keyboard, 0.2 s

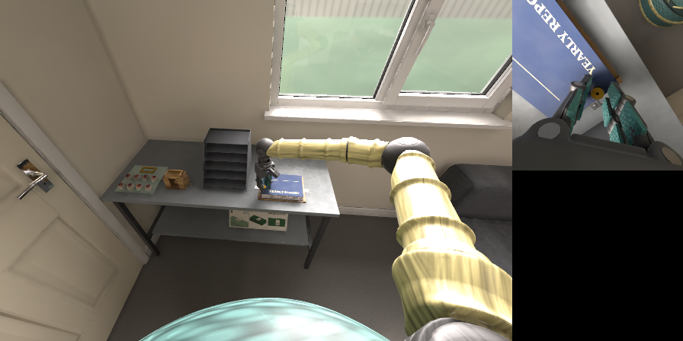R 39 742 687, 0 100 0, -88 0 -48, 30. Base. Head -11 43. Camera 808, 0 68 73, 100 0 0

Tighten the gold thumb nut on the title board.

> x30
